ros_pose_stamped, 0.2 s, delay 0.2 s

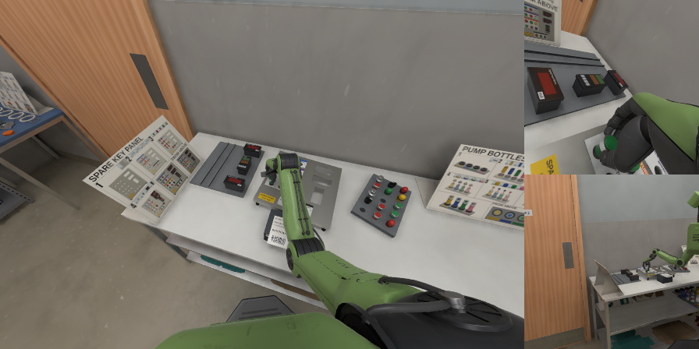R 624 -103 104, 0 0 -100, 99 15 0, 22, tips 15 28 124, 24 64 125, 5 66 125, -10 43 56. Base. Camera 127 -8 721, 64 -7 -76, -10 -99 0
pose: {position: {x: 0.6239, y: -0.1034, z: 0.1044}, orientation: {x: -0.652, y: -0.758, z: 0.001, w: 0.001}}
gripper: {position: 0.0218}
thumb: {thumb_x: 0.0151, thumb_y: 0.0283, thumb_z: 0.1243}
index: {index_x: 0.0235, index_y: 0.0645, index_z: 0.1253}
middle: {middle_x: 0.0055, middle_y: 0.0657, middle_z: 0.1254}
ring: {ring_x: -0.0099, ring_y: 0.0429, ring_z: 0.0558}
base: {forward: 0.0000, left: 0.0000, turn_left: 0.000}

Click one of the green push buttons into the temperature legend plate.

pose: {position: {x: 0.6234, y: -0.1037, z: 0.0948}, orientation: {x: -0.652, y: -0.758, z: 0.000, w: 0.001}}
gripper: {position: 0.0073}
thumb: {thumb_x: 0.0159, thumb_y: 0.0423, thumb_z: 0.1203}
index: {index_x: 0.0225, index_y: 0.0576, index_z: 0.1235}
middle: {middle_x: 0.0054, middle_y: 0.0579, middle_z: 0.1226}
ring: {ring_x: -0.0099, ring_y: 0.0430, ring_z: 0.0559}
